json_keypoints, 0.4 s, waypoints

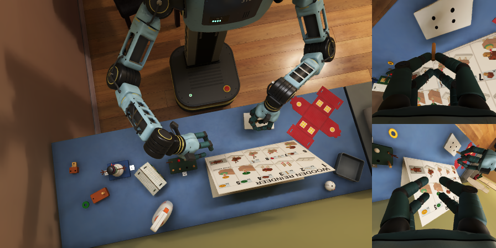R 543 -166 974, 10 63 -77, -38 74 55, 19, tips 19 -17 132, 19 17 131, -19 17 131, -19 -17 131. L 484 71 864, 30 -18 -94, 50 87 0, 3, tips 19 8 131, 19 -11 131, -19 -6 130, -19 6 130. Base. Camera 611 -247 1869, -18 4 -98, 18 98 0
{"right": {"points": [531.1, -241.4, 1066.9, 550.2, -180.2, 963.7, 535.4, -151.6, 985.2], "thumb": [18.6, -17.5, 131.5], "index": [18.6, 17.4, 131.2], "middle": [-18.6, 17.4, 131.2], "ring": [-18.6, -17.5, 131.2]}, "left": {"points": [448.2, 92.1, 976.7, 489.7, 80.9, 864.1, 478.3, 61.1, 864.1], "thumb": [18.6, 8.2, 130.9], "index": [18.6, -10.9, 131.2], "middle": [-18.6, -5.7, 130.3], "ring": [-18.6, 5.7, 130.3]}, "base": [0.0, 0.0, 0.000]}

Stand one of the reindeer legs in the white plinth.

{"right": {"points": [530.5, -247.3, 1065.9, 549.8, -185.3, 963.1, 535.0, -157.0, 984.7], "thumb": [18.6, -17.4, 131.5], "index": [18.6, 17.1, 131.3], "middle": [-18.6, 17.1, 131.3], "ring": [-18.6, -17.2, 131.3]}, "left": {"points": [447.8, 86.7, 977.3, 488.5, 74.8, 864.6, 478.6, 57.5, 864.6], "thumb": [18.6, -0.4, 127.2], "index": [18.6, 3.8, 125.1], "middle": [-18.6, 5.0, 124.9], "ring": [-18.6, -5.0, 124.9]}, "base": [-0.1, 12.1, 0.017]}
